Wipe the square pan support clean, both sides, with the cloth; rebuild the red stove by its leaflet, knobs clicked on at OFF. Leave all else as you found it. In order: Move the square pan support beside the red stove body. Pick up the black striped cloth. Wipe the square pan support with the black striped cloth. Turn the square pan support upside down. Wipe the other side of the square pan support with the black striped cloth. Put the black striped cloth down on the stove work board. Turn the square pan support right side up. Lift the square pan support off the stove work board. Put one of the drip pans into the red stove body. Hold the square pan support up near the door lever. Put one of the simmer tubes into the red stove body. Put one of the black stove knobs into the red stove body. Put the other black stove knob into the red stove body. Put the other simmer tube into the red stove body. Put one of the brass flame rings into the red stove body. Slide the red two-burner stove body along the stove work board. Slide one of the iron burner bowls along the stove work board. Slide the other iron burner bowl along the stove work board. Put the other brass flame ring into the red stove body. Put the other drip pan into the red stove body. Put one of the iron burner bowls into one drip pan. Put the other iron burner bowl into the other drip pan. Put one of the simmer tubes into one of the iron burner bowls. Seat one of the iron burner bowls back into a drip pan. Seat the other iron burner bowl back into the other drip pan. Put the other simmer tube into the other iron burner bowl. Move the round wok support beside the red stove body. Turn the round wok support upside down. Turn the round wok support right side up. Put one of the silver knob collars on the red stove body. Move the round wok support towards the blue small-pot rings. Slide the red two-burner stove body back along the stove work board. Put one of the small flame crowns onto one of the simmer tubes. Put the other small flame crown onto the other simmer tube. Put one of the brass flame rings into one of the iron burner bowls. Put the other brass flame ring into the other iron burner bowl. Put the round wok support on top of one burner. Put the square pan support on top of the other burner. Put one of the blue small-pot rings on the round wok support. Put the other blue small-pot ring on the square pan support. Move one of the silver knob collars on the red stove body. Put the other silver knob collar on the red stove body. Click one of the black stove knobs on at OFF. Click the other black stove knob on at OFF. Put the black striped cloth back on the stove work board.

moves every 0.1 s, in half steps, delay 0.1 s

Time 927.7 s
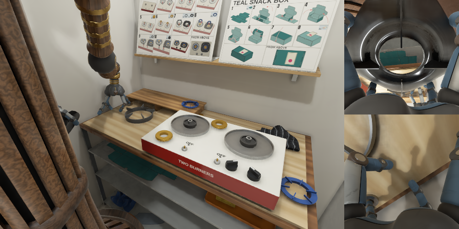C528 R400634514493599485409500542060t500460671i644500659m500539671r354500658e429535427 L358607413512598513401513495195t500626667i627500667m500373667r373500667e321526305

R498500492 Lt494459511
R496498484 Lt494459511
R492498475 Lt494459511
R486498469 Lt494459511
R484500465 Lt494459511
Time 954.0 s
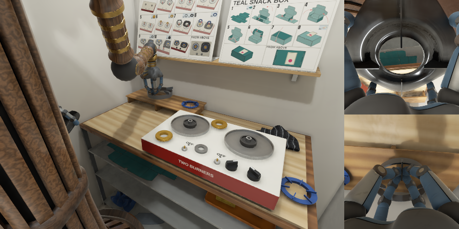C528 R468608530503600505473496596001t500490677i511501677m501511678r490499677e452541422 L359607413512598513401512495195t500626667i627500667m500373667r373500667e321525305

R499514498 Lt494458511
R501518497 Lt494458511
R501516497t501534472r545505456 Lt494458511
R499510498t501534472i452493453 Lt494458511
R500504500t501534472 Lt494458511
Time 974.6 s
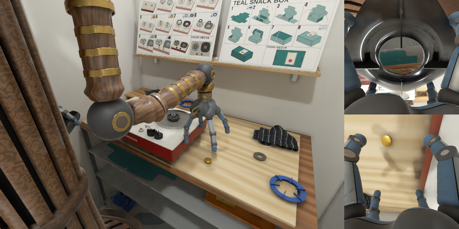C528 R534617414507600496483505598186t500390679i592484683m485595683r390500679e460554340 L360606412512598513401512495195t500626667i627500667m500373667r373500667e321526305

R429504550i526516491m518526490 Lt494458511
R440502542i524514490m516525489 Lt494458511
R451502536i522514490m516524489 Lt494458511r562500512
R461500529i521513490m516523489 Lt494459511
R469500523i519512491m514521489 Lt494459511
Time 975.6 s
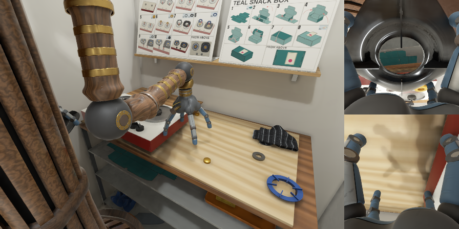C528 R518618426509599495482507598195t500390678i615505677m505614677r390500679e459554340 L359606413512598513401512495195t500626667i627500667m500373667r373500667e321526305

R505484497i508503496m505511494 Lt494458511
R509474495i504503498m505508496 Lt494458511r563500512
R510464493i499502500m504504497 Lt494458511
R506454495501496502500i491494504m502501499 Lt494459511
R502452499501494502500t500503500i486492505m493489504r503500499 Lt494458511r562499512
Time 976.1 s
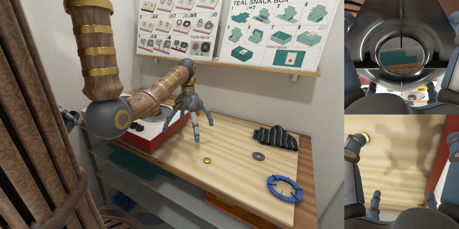C528 R520613425508600496481506598195t500390678i622509673m510622673r390500679e459554341 L359607413512598513401512495195t500626667i627500667m500373667r373500667e321526305

R492458506503488501500t500509501i482493505m490481506r508500500 Lt494458511
R483468511504482500500t500512500i482497502m491478505r511500499 Lt494458511
R474478515504476500500i486499501m496482503r512500500 Lt494459511r563500512
R465486520504470500500t500505500i488499500m498485501r511500500 Lt494459511
R463490524506466499500t500504500i488500500m500487500r512500500 Lt494458511
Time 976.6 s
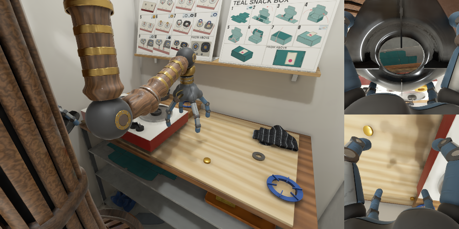C528 R517603427507600499468503595178t500402679i597500679m500599678r403500679e460553340 L359607413512598513401512495195t500626667i627500667m500373667r373500667e321526305

R463492524507466501500t500504500i488500500m500488500r512500500 Lt494458511r562499512
R463492524507466501500t500506500i488500500m500488500r512500500 Lt494458511
R463492524507464501500t500508500i488500500m500487500r512500500 Lt494459511
R463492524507464501500t500510500i488500500m500488500r512500500 Lt494459511r563500512
R463492524507466501500t500510500i488500500m500488500r512500500 Lt494458511
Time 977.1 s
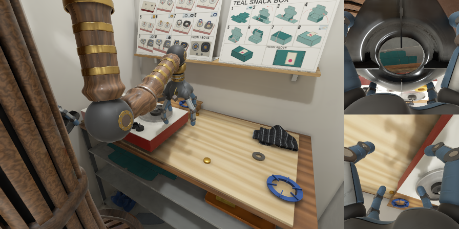C528 R507601434507599508439498579150t500410679i579500679m500579679r421500679e462552335 L359607413512598513401512495195t500626667i627500667m500373667r373500667e321526305

R463492524507466501500t500510500i488500500m500488500r512500500 Lt494458511
R464492523507466501500t500510500i488500500m500488500r512500500 Lt494458511r562499512
R467492519507470501500t500510500i488500500m500488500r512500500 Lt494458511
R472494516504476500500t500510500i488500500m500488500r512500500 Lt494459511
R481496512504484500500t500512500i488500500m500488500r512500500 Lt494459511
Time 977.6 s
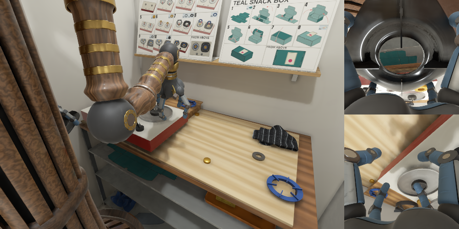C528 R497599441503599515417494555115t500427679i561500679m500561679r439500679e464551333 L359607413512598513401512495195t500626667i627500667m500373667r373500667e321526305

R488496508503490501500t500512500i488500500m500488500r512500500 Lt494458511r563500512
R495498503t500512500i488500500m500488500r512500500 Lt494458511
Rt500512500i489500500m500489500r510500500 Lt494458511
Rt500512500i495500500m500495500r505500500 Lt494458511r562499512
Rt500513500i496500500m500496500r504500500 Lt494458511
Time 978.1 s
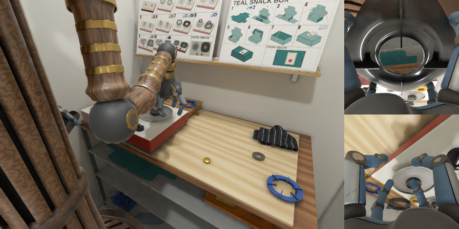C528 R494599443501599517412493548078t500446679i543500679m500543679r457500679e465551333 L359607413512598513401512495195t500626667i627500667m500373667r373500667e321526305

Rt500504499i494500498m500494498r506500498 Lt494459511
Rt500514494i476500490m500476490r524500490 Lt494459511
Rt500504500i501500500m500501500r499500500 Lt494458511r563500512
R500500500t500508498i492500497m500492497r508500497 Lt494458511
Rt500495503i512500505m500512505r488500505 Lt494458511r562500512
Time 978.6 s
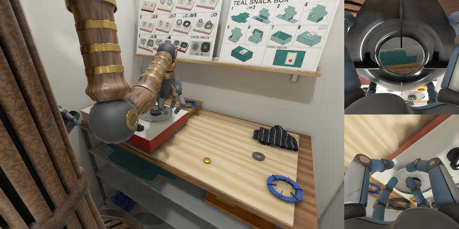C528 R494599443501599517413493548045t500463676i527500674m500527674r472500674e465551333 L359607413512598513401512495195t500626667i627500667m500373667r373500667e321526305

Rt500498502 Lt494458511
Lt494458511
Lt494459511
Rt500497501i507500502m500505501r493500502 Lt494459511
Rt500480505i525500505m500521505r476500505 Lt494458511
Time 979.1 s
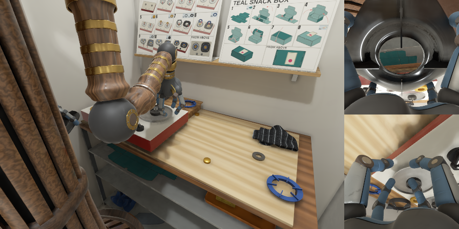C528 R495599443501599517413493548059t500460679i539500679m500539679r461500679e465551333 L359607413512598513401512495195t500626667i627500667m500373667r373500667e321526305

Rt500457506i571500499m500545506r429500499 Lt494458511
Rt500445500i583500488m500559500r417500488 Lt494458511
Rt500453495i568500480m500550495r432500480 Lt494458511
Rt500472494i535500483 Lt494459511
Ri517500489r484500489 Lt494459511
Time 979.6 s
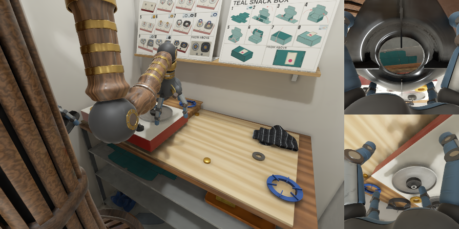C528 R495599443501599517413493548176t500402682i623500673m500598683r377500674e465551333 L359607413512598513401512495195t500626667i627500667m500373667r373500667e321526305

Ri512500491r488500491 Lt494458511
Ri509500493m500501499 Lt494458511
Ri507500495r494500496 Lt494458511
R503500501500498500500t500508500m500495500r496500497 Lt494459511
R510500502499496498500t500513500m500489500 Lt494459511
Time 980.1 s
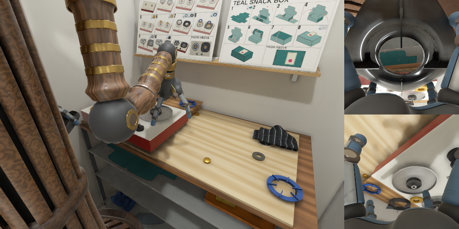C528 R495599443501599517413493548195t500390679i645500659m500609679r356500659e465551333 L359607413512598513401512495195t500626667i627500667m500373667r373500667e321526305

R524500503496492497500m500489500 Lt494458511r562499512
R539502505495486498500t500508499m500490499 Lt494458511
R552502509492482497500t500505500m500490500 Lt494458511
R565500512490478494500t500505500m500489500 Lt494459511m501566513r563499512
R570502514489476492500t500506500m500488500 Lt494459511
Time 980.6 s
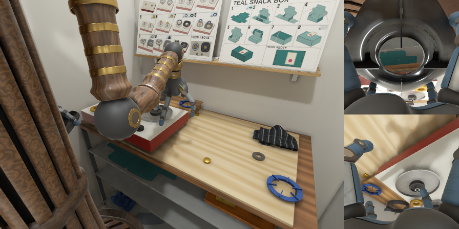C528 R503599444501599513408496539168t500406679i646500657m500593679r354500658e466553340 L359607413512598513401512495195t500626667i627500667m500373667r373500667e321526305

R572502513487476493500t500507500m500489500 Lt494458511r562499512
R571502511487476493500t500507500m500489500 Lt494458511
R571502511487478493500t500507500m500488500 Lt494458511
R569504512490478494500t500508500m500488500 Lt494458511
R565510516490478494500t500508500m500488500 Lt494458511
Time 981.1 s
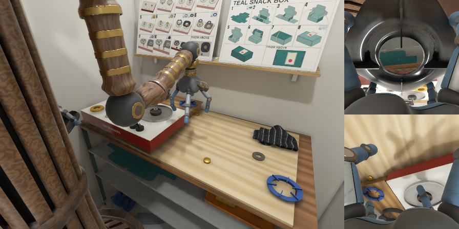C528 R523600447503600503401503517140t500416679i646500657m500576679r354500658e464556361 L359607413512598513401512495195t500626667i627500667m500373667r373500667e321526305

R559516519489478497500t500508500m500488500 Lt494458511
R554522522490478498500t500508500m500488500 Lt494458511
R552528523490478498500t500508500m500488500 Lt494458511
R553530525488480499500t500511500m500488500 Lt494458511
R549532525488480499500t500512500m500487499 Lt494458511
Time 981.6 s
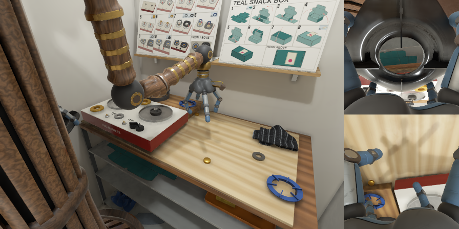C528 R539606452503600494400503495109t500429679i646500657m500558679r354500658e461555387 L359607413512598513401512495195t500626667i627500667m500373667r373500667e321526305

R547532526490480498500t500512500m500487494e510478576 Lt494458511
R542532521493484499500t500512500m500488490 Lt494458511
R533532517495486498500t500512500m500489487 Lt494458511
R525534510496490497500t500513496m500490489 Lt494458511
R513536504499494498500t500513491m500496494 Lt494458511
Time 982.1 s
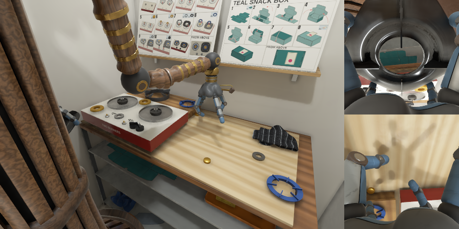C528 R550615458502599486402499478069t500449679i646500657m500538669r354500658e465549406 L359607413512598513401512495195t500626667i627500667m500373667r373500667e321526305

R505534502499498498500t500510489m500496498 Lt494458511
R502528499t500511488 Lt494458511
R499520498t500508496i499500501m500494497r501500501 Lt494458511
R498514496t500510498i496500504m500483490r506500505 Lt494458511
R497508499t500497502i500499500m500501500r500500499 Lt494458511
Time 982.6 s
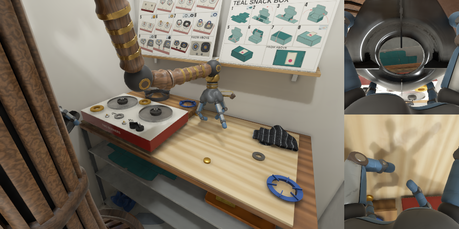C528 R553624459503599485403499475043t500467665i646500658m500530663r354500658e467548408 L359607413512598513401512495195t500626667i627500667m500373667r373500667e321526305

Rt500498497i501500499r498500498 Lt494458511
Rt500499497m500508504 Lt494458511
Rt500506495i499500500m500491495r502500502 Lt494458511
Rt500499500i502500498m500501501r500500501 Lt494458511
Rt500499500i504500496 Lt494458511
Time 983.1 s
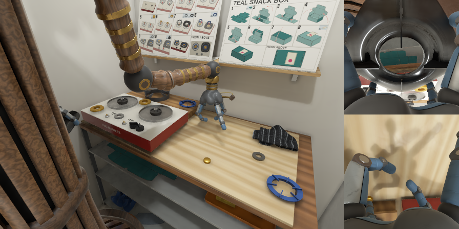C528 R552625459503599485403500476038t500470662i643500660m500527661r354500658e467548408 L359607413512598513401512495195t500626667i627500667m500373667r373500667e321526305

Ri503500497 Lt494458511
Ri505500496 Lt494458511
Lt494458511
Lt494458511
Lt494458511
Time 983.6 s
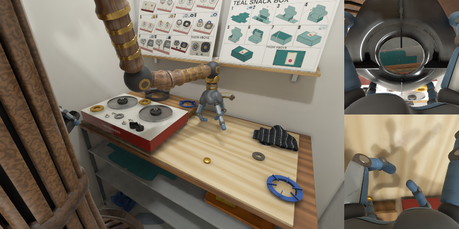C528 R552625459503599485403500476041t500469662i643500660m500530663r354500658e466548408 L359607413512598513401512495195t500626667i627500667m500373667r373500667e321526305

R498496496i502500498 Lt494458511
Lt494458511
Lt494458511
Lt494458511r563500512
Ri503500497 Lt494458511
Lt494458511r562500512
R496502502 Lt494458511
R496506506 Lt494458511
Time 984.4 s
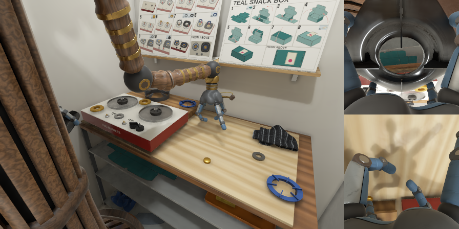C528 R552625459503599485403500476042t500469662i644500660m500530663r354500658e466548407 L359607413512598513401512495195t500626667i627500667m500373667r373500667e321526305

R494512510 Lt494458511
R492516515 Lt494458511
R491518518 Lt494458511
R489514519 Lt494458511
R489510517 Lt494458511
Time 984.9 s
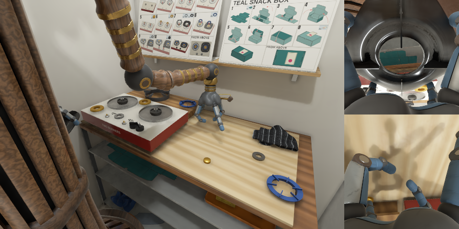C528 R551629462503599485403500475042t500469662i644500660m500530663r354500658e467547410 L359607413512598513401512495195t500626667i627500667m500373668r373500667e321526305

R489504519 Lt494458511
R491502518 Lt494458511
R492502515 Lt494458511
R495506507 Lt494458511
R496508502 Lt494458511
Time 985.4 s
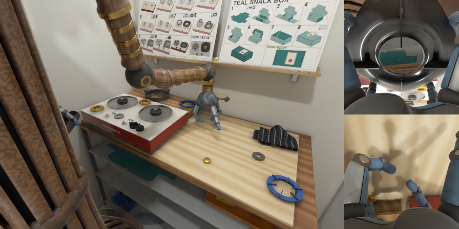C528 R549631468503599485403500476042t500469662i644500660m500530663r354500658e467546412 L359607413512598513401512495195t500626667i627500667m500373668r373500667e321526305

R499506498 Lt494458511
R499502498 Lt494458511r562499512
Lt494458511
Lt494458511
Lt494458511
Lt494458511
